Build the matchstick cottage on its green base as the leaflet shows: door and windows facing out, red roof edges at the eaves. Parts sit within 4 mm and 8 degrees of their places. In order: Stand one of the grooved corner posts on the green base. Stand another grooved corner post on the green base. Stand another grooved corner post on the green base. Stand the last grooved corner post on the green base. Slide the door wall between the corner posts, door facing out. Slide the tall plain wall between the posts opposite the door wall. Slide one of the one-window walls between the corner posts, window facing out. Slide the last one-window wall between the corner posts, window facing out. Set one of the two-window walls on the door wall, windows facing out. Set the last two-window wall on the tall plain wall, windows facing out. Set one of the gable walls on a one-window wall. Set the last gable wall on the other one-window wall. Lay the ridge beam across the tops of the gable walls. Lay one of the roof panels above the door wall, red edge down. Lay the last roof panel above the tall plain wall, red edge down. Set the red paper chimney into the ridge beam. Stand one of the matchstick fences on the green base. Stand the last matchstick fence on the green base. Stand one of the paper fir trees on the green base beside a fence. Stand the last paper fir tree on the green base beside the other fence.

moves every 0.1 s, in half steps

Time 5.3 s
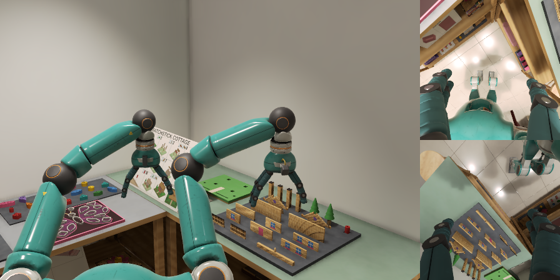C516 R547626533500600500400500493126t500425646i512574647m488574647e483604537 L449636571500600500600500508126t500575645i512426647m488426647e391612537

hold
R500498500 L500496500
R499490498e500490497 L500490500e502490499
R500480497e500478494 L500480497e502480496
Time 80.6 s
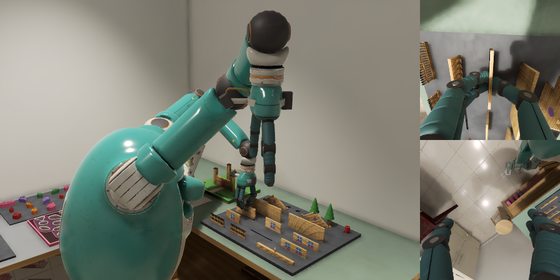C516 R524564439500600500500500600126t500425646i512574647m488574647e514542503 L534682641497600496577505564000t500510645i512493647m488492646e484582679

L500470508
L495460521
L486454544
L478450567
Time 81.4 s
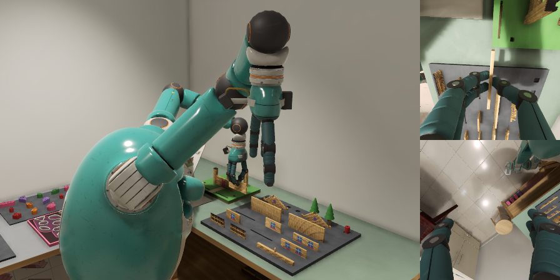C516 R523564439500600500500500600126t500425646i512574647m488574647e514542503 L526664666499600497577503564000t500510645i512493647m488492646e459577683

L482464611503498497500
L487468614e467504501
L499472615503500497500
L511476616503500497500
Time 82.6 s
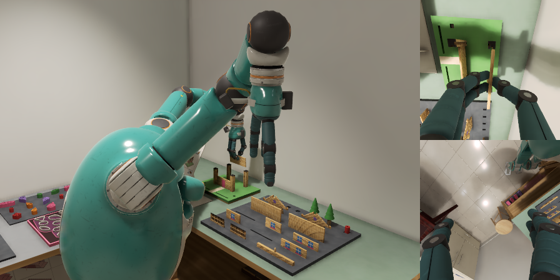C516 R524564439500600500500500600126t500425646i512574647m488574647e514542503 L531658725503600501576498564000t500510645i512493647m488492646e470580683

hold
hold
L500502500500498500500
L501508501497496503500
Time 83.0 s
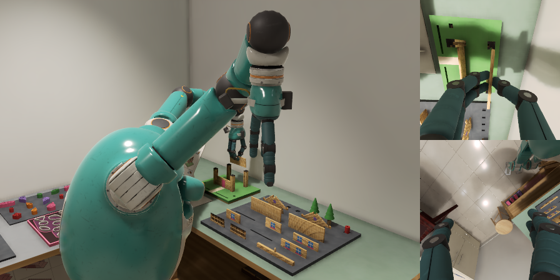C516 R523564439500600500500500600126t500425646i512574647m488574647e514542503 L531659725503600501576497565000t500510645i512493647m488492646e470580683

L501512501494496506500
L501510501
L500508500
L500506500
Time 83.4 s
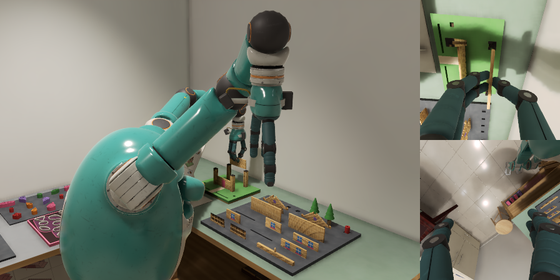C516 R524564439500600500500500600126t500425646i512574647m488574647e514542503 L531661725500600499575501566000t500510645i512493647m488492646e473582683

L500506500
L500508500
L500510500
L500510500
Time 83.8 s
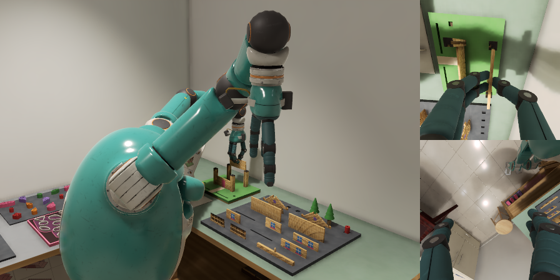C516 R524564439500600500500500600126t500425646i512574647m488574647e514542503 L531662725500600499575501566000t500510645i512493647m488492646e474582683

L500508500
hold
L500502500
hold
hold
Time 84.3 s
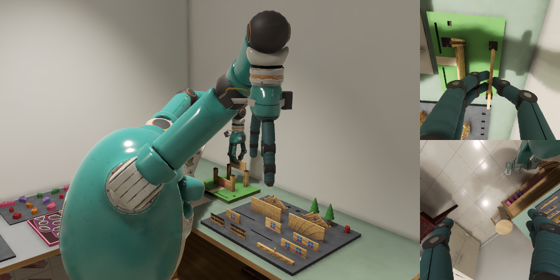C516 R524564439500600500500500600126t500425646i512574647m488574647e514542503 L531664725500600499575501566000t500510645i512493647m488492646e474583683

L500512500
L500524500
L500536500
L500540500
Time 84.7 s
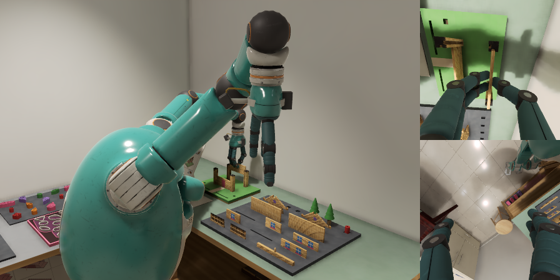C516 R524564439500600500500500600126t500425646i512574647m488574647e514542503 L531669725500600499575501566000t500510645i512493647m488492646e475584683

L500544500
L500544500e520514498
L500542500
L501534501
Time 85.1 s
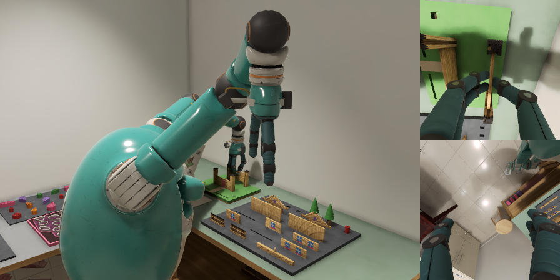C516 R523564439500600500500500600126t500425646i512574647m488574647e514541503 L531678725500600498575501566000t500510645i512493647m488492646e479587682

L500526500
L501516499
L500508500
hold
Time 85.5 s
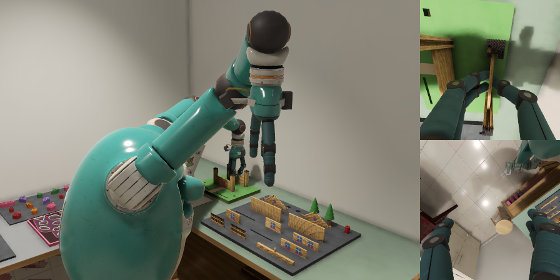C516 R523564439500600500500500600126t500425646i512574647m488574647e514541503 L531681725500600499575501566000t500510645i512493647m488492646e480589682

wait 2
Lt500491496i500508497m500507497
Lt500497499i500503499m500502499
Lt500501500i500499500m500499500
Lt500502500i500498500m500498500
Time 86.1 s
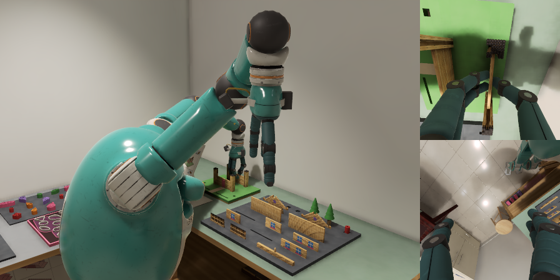C516 R523564439500600500500500600126t500425646i512574647m488574647e514541503 L531681725500600499575501566002t500511646i512492647m488491646e480589682

Lt500503500i500497500m500497500
Lt500504500i500496500m500496500
Lt500512500i500487500m500488500
Lt500510500i500487499m500488500
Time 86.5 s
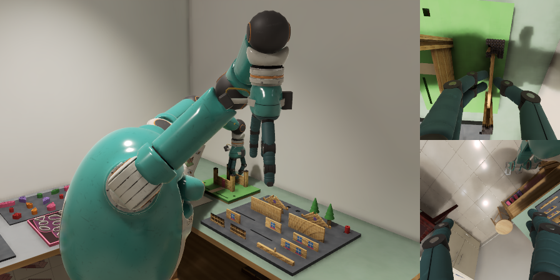C516 R523564439500600500500500600126t500425646i512574647m488574647e514541503 L531681725500600499575501566013t500517646i512487647m488486646e480589682

hold
hold
Lt500501500i500498500
hold
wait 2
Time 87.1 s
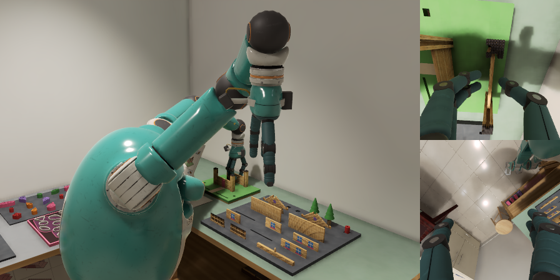C516 R523564439500600500500500600126t500425646i512574647m488574647e514541503 L531681725500600499575501566029t500524646i512477646m488477646e480589682

L500498500
L500486500
L501468499
L500446494
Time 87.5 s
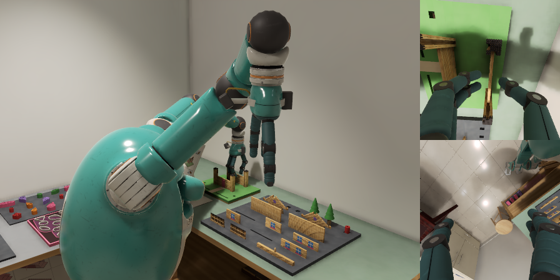C516 R524564439500600500500500600126t500425646i512574647m488574647e514541503 L531677725500600499575501566029t500524646i512477646m488477646e479588682

L498430486
L495424457
L492430428500500503500
L490454402
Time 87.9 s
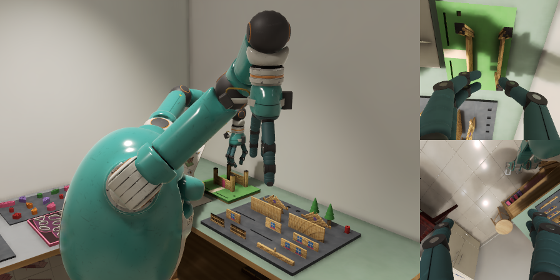C516 R523564439500600500500500600126t500425646i512574647m488574647e514541503 L530662714500600499575501566030t500524646i512477646m488477646e468580683

L489480389
L490500385497502503500
L490512382
L490518382
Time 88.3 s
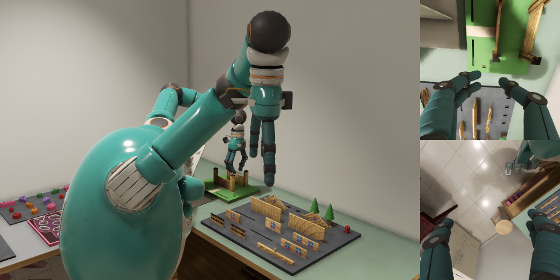C516 R524564439500600500500500600126t500425646i512574647m488574647e514541503 L528662689499600499576502566030t500524646i512477646m488477646e459577684

L489518384499502501500
L489518384
L489518384497500503500
L492518384497500503500
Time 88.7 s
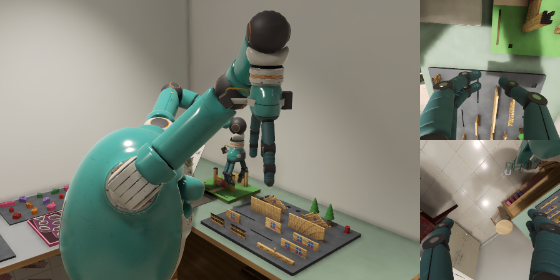C516 R523564439500600500500500600126t500425646i512574647m488574647e514541503 L525666664498600498576503565030t500524646i512477646m488477646e460577683

L492518384
L489520384499502501500
Re501500501 L490522388e560502490
L491526404e564500486
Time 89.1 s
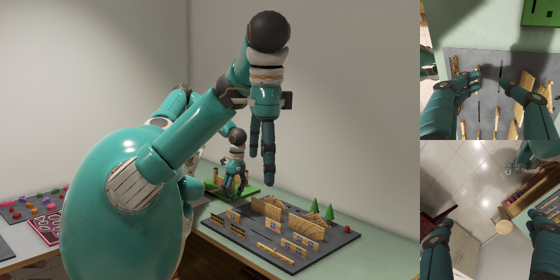C516 R523564439500600500500500600126t500425646i512574647m488574647e514541503 L523670640497600498577504564030t500524646i512477646m488477646e470578682

L493530423499500501500
L494534453
L496532479
L497520494
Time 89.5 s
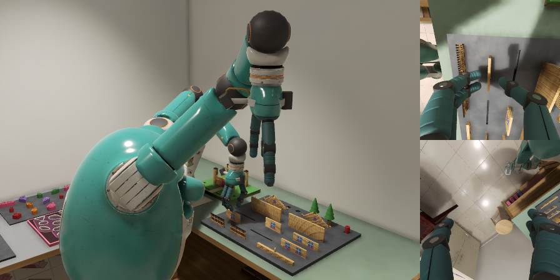C516 R523564439500600500500500600126t500425646i512574647m488574647e514542503 L522677631496600497577505564030t500524646i512477646m488477646e481579680

hold
hold
L500500500
L500504500t500495500i500504500m500504500
L499514499499500499500m500505500
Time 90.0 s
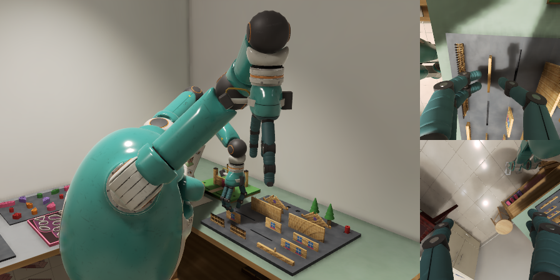C516 R523564439500600500500500600126t500425646i512574647m488574647e514542503 L522678631496600497577505564026t500522646i512478646m488479646e481580680

L497526497t500495500i500505500
L497532497t500495500i500505500m500505500
L499528499t500495500i500505500m500505500
L500516500t500495500i500505500m500505500
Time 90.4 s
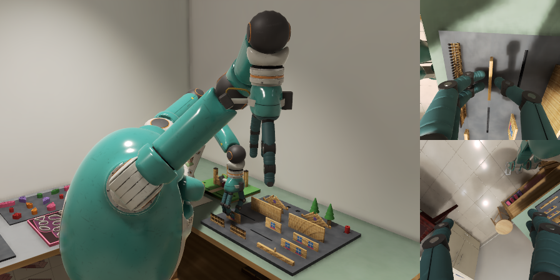C516 R524564439500600500500500600126t500425646i512574647m488574647e514542503 L521684630496600496577505564014t500516646i512484646m488484647e484582680

L500506500t500495500i500505500m500505500
Lt500495500i500505500m500505500
Lt500495500i500505500m500505500
Lt500495500i500505500m500505500
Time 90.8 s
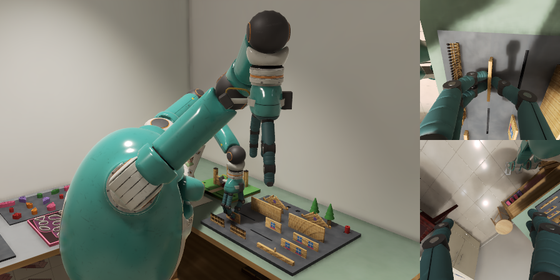C516 R523564439500600500500500600126t500425646i512574647m488574647e514542503 L521684630497600496577505564003t500510646i512489647m488490647e484582679

Lt500495500i500505500m500505500
Lt500497499i500502499m500502499
Lt500493496i500505497m500505497
Lt500488493i500508495m500509495
Lt500487493i500509496m500510496
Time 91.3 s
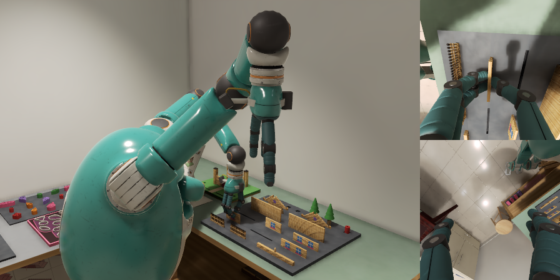C516 R524564439500600500500500600126t500425646i512574647m488574647e514542503 L521684630497600496577505564000t500508645i512491646m488491646e484582679

L500498500i500509496
L500490500
L500482500m500510496
L500478500
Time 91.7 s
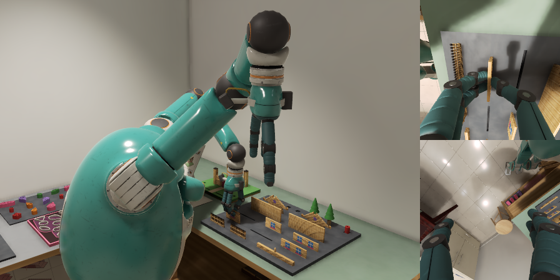C516 R524564439500600500500500600126t500425646i512574647m488574647e514542503 L521682630496600496577505564000t500508645i512491646m488491646e483582680

L500474503
L501468513500498500500
L504462527500492500500
L507462548500478500500
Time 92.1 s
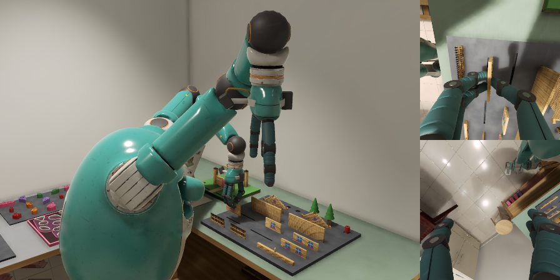C516 R524564439500600500500500600126t500425646i512574647m488574647e514542503 L522674635497600496574505567000t500508645i512491646m488491646e477579681

L510462568500462500500
L511466587499446501500
L514468599499436501500
L514470608499430501500
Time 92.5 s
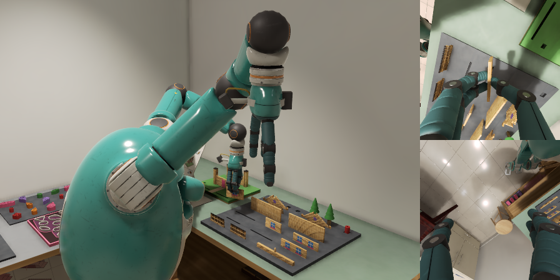C516 R523564439500600500500500600126t500425646i512574647m488574647e514542503 L525667654498600494540506591000t500508645i512491646m488491646e464578683

L514470611500428500500
L514472611500428500500
L517470611500428500500
L517470611499428501500
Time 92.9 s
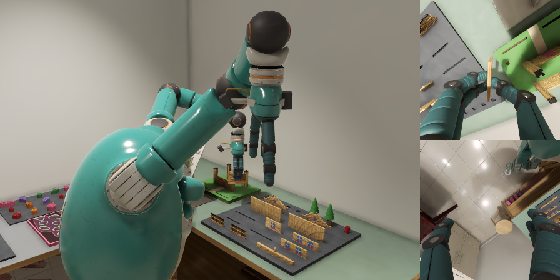C516 R523564439500600500500500600126t500425646i512574647m488574647e514542503 L528661674501600493494507600000t500508645i512491646m488491646e457577684

L516472609499428501500
L514474602500434500500
L515478594500442500500
L513490584500456500500
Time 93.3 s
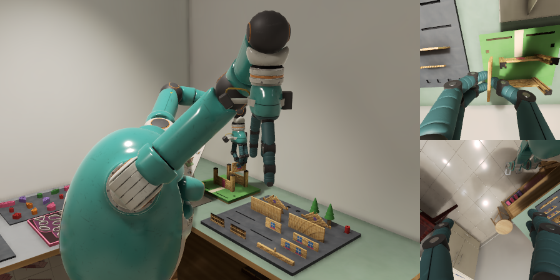C516 R523564439500600500500500600126t500425646i512574647m488574647e514542503 L531655699504600493444508583000t500508645i512491646m488491646e459577683

L511500572503470500500
L507514548503484500500
L504524524
L500518508
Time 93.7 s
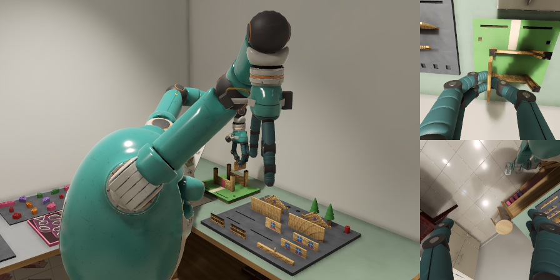C516 R524564439500600500500500600126t500425646i512574647m488574647e514542503 L533659708504600494436507576000t500508645i512491646m488491646e464578683

hold
hold
L501500499
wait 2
L500502500
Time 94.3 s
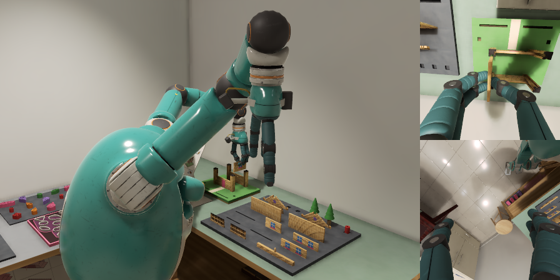C516 R524564439500600500500500600126t500425646i512574647m488574647e514542503 L533659708505600494436507577000t500508645i512491646m488491646e464579684

L500508500499498499500
L499510499
L499508499
L500506500
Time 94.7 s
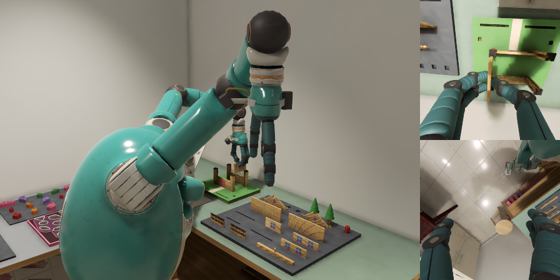C516 R524564439500600500500500600126t500425646i512574647m488574647e514542503 L533661708505600494436508576000t500508645i512491646m488491646e464579684

L500508500
L500508500
L500508500
L500508500
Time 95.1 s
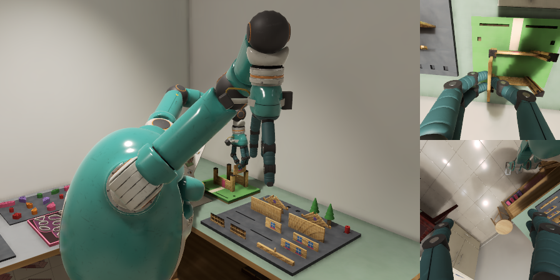C516 R524564439500600500500500600126t500425646i512574647m488574647e514542503 L533662708505600494436508576000t500508645i512491646m488491646e465579684

L499510501
L500508500
hold
hold
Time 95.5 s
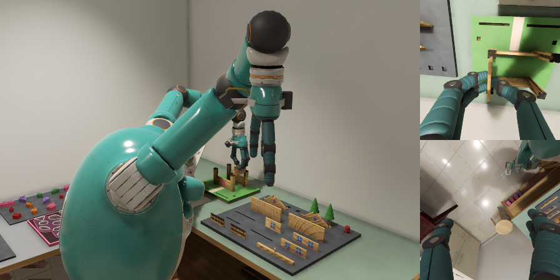C516 R523564439500600500500500600126t500425646i512574647m488574647e514542503 L533664708505600494436508576000t500508645i512491646m488491646e465579684

hold
L499512501t500489495i500509497m500511495
L499524501
L500536500
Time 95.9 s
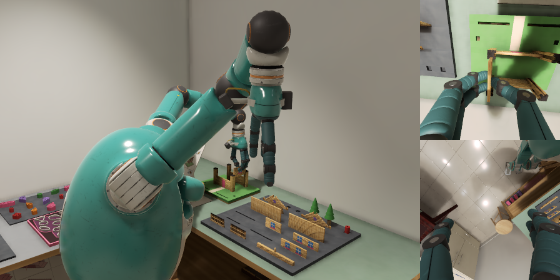C516 R523564439500600500500500600126t500425646i512574647m488574647e514542503 L533665708505600494436508576000t500508645i512491646m488491646e466580684

L501542499
L500546500
L501544501
L500540500
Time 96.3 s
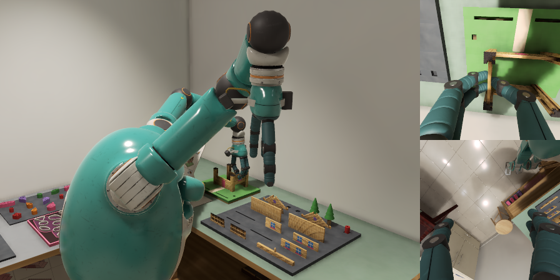C516 R524564439500600500500500600126t500425646i512574647m488574647e514542503 L533676708505600494435508576000t500508645i512491646m488491646e469583684

L500534500
L500526500
L500516500
L500508500
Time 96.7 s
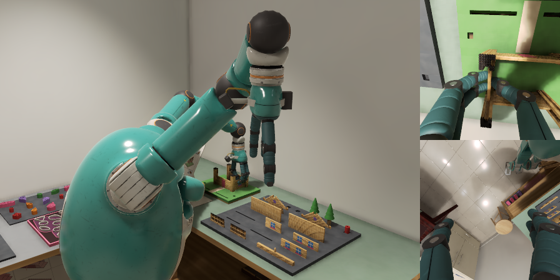C516 R524564439500600500500500600126t500425646i512574647m488574647e514542503 L533681708505600494435508576000t500508645i512491646m488491646e472584684

hold
hold
hold
Lt500494497i500505498m500505498
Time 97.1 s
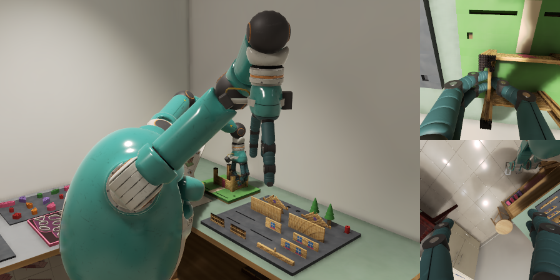C516 R523564439500600500500500600126t500425646i512574647m488574647e514542503 L533682708505600494435508576000t500508645i512491646m488491646e472585684

Lt500501500i500501500m500501500
Lt500501500i500498500m500498500
Lt500502500i500497500m500497500
Lt500503500i500496500m500496500
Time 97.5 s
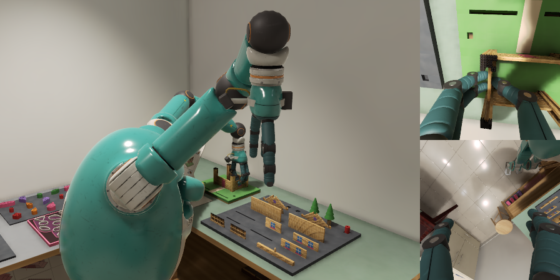C516 R523564439500600500500500600126t500425646i512574647m488574647e514542503 L533681708505600494435508576003t500510646i512490647m488490647e472585684

Lt500509500i500492500m500492500
Lt500513500i500489500m500489500
hold
Lt500506500m500494500
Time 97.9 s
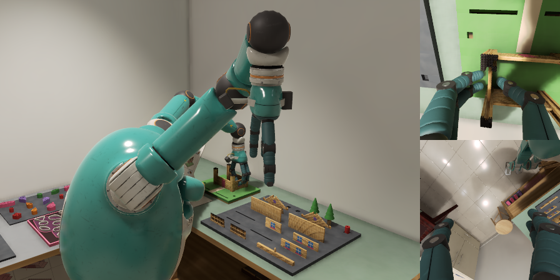C516 R524564439500600500500500600126t500425646i512574647m488574647e514542503 L533682708505600494435508576022t500520646i512481646m488481646e472585684

hold
hold
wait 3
L500492500
L499478501
